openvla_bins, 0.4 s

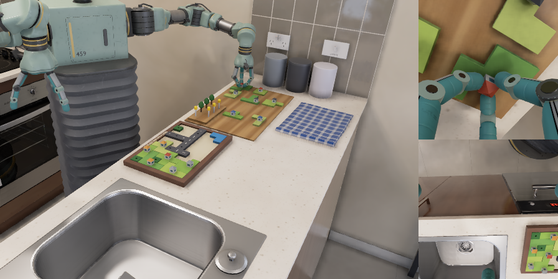R -466 -113 1085, -5 87 50, 87 -21 45, 142, tips 0 -82 147, 71 41 147, -71 41 147. L 156 -267 1825, -5 87 49, -85 22 -47, 15, tips 0 16 146, 12 -7 145, -14 -8 146. Base. Camera 694, 5 -87 -49

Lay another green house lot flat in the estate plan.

128 128 128 128 128 128 255 128 128 128 128 128 128 128 128 128 125 109 104 128 128 128 1 128 128 128 128 128 128 128 128 128 128 128 128
